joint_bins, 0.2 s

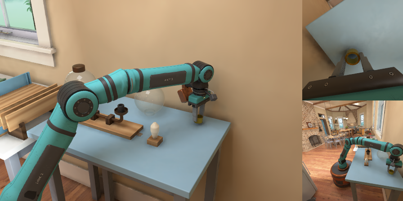R joints -12 31 64 0 85 -106, 939 189 35, 0 0 -100, -88 -47 0, 41. Base. Camera 362 -842 698, 28 85 -44, 95 -32 -1

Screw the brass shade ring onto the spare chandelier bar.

126 122 126 128 136 112 70 128 128 128
